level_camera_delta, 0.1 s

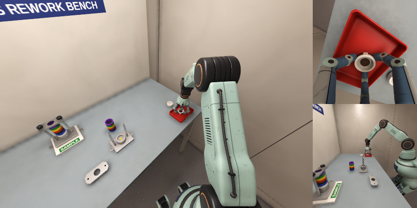R 189 644 574, 0 100 1, -70 0 72, 45, tips 0 -31 146, 27 15 146, -26 15 146. Base. Camera 1515, 0 70 71, 100 0 0

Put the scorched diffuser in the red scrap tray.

R500500500500500500505t500497500i503502500m497502500 B500500500
